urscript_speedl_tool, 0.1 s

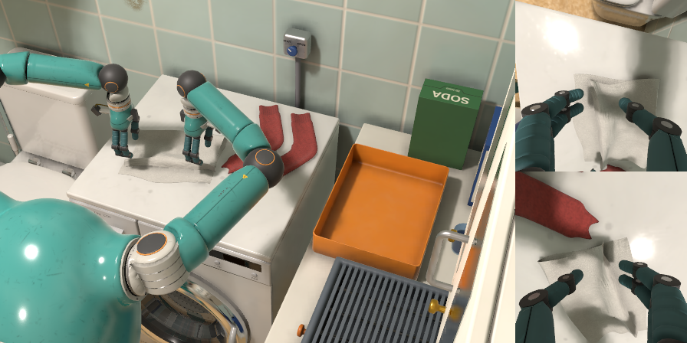R -186 1266 1284, 2 100 3, -42 3 -91, 50, tips 0 -34 145, 12 33 147, -12 33 146. L -384 1261 1311, 1 100 3, 25 -3 97, 50, tips 0 34 146, 12 -33 146, -12 -33 146. Base. Camera 2181, -2 72 69, 100 3 0

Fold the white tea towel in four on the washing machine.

speedl(in_tool([-0.009, -0.001, -0.033, -0.04, 0.03, 0.16]), a=5) # right
rq_move(152) # right
set_thumb([0.000, 0.000, 0.000]) # right
set_index([0.000, 0.000, 0.000]) # right
set_middle([0.000, 0.000, 0.000]) # right
speedl(in_tool([0.007, -0.004, -0.033, 0.11, 0.01, 0.16]), a=5) # left
rq_move(153) # left
set_thumb([0.000, 0.000, 0.000]) # left
set_index([0.000, 0.000, 0.000]) # left
set_middle([0.000, 0.000, 0.000]) # left
set_base([0.000, 0.000, 0.00])
